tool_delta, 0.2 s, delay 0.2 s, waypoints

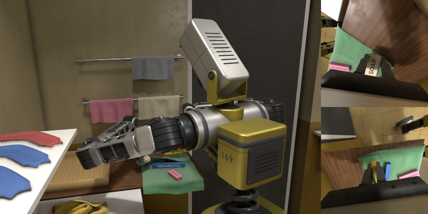R 129 486 1129, -1 100 3, 26 4 -96, 11. L -117 508 1028, 15 98 9, -51 0 86, 35. Base. Camera 571, -1 23 97, 100 3 0

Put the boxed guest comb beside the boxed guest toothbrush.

R486561507496500522496 L482536471502500508494 B500500500
